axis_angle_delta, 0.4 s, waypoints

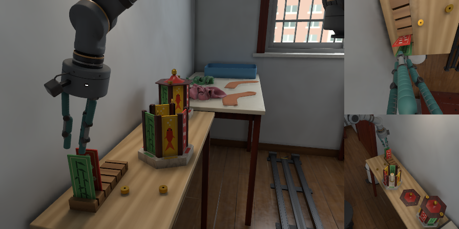R 781 101 947, 26 1 -97, -81 -55 -22, 30. Base. Camera 397 611 1214, 26 -91 -31, -96 -27 -1

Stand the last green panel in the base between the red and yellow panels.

position: 0.3 0.0 -3.6; rotation: 0.06 -0.69 -0.72 0.6
base: 0.0 0.0 0.0
